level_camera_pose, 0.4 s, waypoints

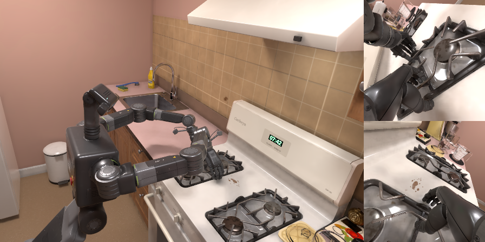R 228 814 1140, 12 98 17, 50 8 -86, 58, tips 15 11 124, 21 82 126, 4 85 125, -12 83 122, -28 85 109. L 138 816 1284, 13 98 17, -50 -8 86, 56, tips 15 -11 125, 21 -82 125, 4 -82 125, -12 -83 121, -28 -85 109. Base. Camera 1756, 2 42 91, 100 -5 0
R557704535512598517550508414058t500500500i500500500m500500500r500500500l500500500 L534704571513598517450492586056t500500500i500500500m500500500r500500500l500500500 B500500500

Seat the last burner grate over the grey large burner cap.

R557692535512598517550509414058t500499500i500501500m500498500 L534692571513598517450492586057t499501500m500499500r500499500 B500499500
